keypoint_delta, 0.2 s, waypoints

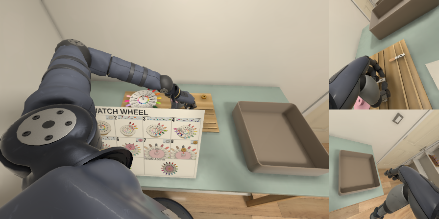R 422 228 114, 0 100 0, 68 0 74, 96, tips 15 -12 123, 21 106 124, 4 106 125, -13 107 122, -28 104 102. L 105 584 451, 1 100 1, -97 1 -23, 3, tips 17 -34 106, 18 -61 108, 6 -43 74, -10 -40 66, -22 -39 59. Base. Head 43 51. Camera 645, 0 78 62, 100 0 0

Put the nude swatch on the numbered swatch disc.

R500500500 L548513479497501502507500498t500500500i500500500m500500499l501500499 B500500500 E500500
